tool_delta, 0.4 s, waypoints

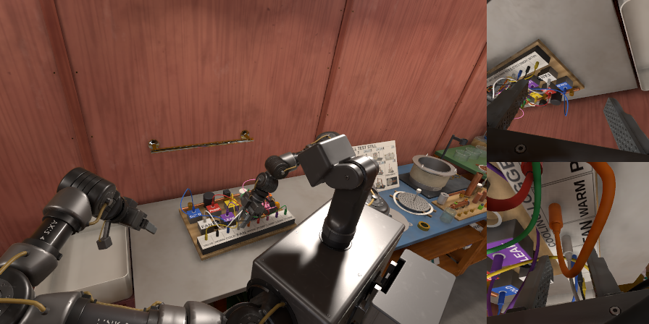R 47 822 876, -46 86 -22, 44 0 -90, 40. L -270 600 601, 18 85 49, -94 1 34, 90. Camera 922, 4 51 86, 100 -7 0

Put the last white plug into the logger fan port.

R437500343500533500500 L500499500500500500500
